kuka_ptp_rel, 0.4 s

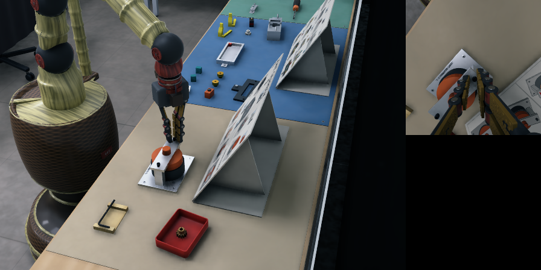R joints 13 12 23 82 0 63 19, 613 -130 94, -1 1 -100, 53 85 0, 14. Torso joints 22. Base. Camera 1268 -1045 933, -41 68 -60, 86 51 -2

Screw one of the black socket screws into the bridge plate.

PTP_REL {A1 0.02, A2 0.08, A3 0.01, A4 -0.09, A5 0.15, A6 -0.04, A7 -51.36}
